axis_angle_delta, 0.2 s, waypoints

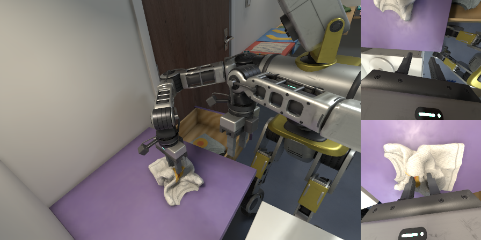R 458 -217 196, 0 0 -100, 1 -100 0, 31. L 333 -53 301, 11 0 -99, -99 -1 -11, 44. Base. Camera 683 194 719, -46 -67 -58, -75 64 -15

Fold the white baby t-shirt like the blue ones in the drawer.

right position: 0.0 0.0 0.7
base: 0.0 0.0 0.0
